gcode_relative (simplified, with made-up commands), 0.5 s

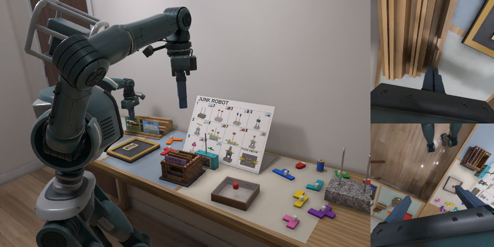R 377 -176 451, 0 0 -100, 0 100 0, 110. L 99 713 101, 0 1 -100, -53 -85 0, 2. Base. Camera 354 -1004 682, 3 94 -35, 100 -6 -6

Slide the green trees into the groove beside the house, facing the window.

T2 G91 G1 X7.4 Y-7.2 Z86.9 A-0.1 B-0.3 C0.0 S0.0
